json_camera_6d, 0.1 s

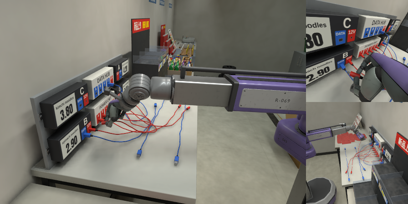R -176 86 780, -44 88 19, -31 -34 89, 0, tips 18 36 104, 19 58 104, 7 32 72, -8 29 65, -17 31 57. Base. Camera 1354, 2 -92 -39
{"arm": {"position": [-0.176, 0.086, 0.780], "rotation": [-0.847, -0.329, -0.418, -0.306, -0.343, 0.888], "gripper": 0.000, "thumb": [0.018, 0.036, 0.104], "index": [0.019, 0.058, 0.104], "middle": [0.007, 0.032, 0.072], "ring": [-0.008, 0.029, 0.065], "little": [-0.017, 0.031, 0.057]}, "base": [0.000, 0.000, 0.000]}

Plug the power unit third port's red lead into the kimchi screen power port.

{"arm": {"position": [-0.181, 0.046, 0.795], "rotation": [-0.882, -0.388, -0.266, -0.126, -0.349, 0.928], "gripper": 0.000, "thumb": [0.018, 0.042, 0.101], "index": [0.020, 0.051, 0.100], "middle": [0.007, 0.032, 0.070], "ring": [-0.009, 0.029, 0.064], "little": [-0.016, 0.031, 0.058]}, "base": [0.000, 0.000, 0.000]}
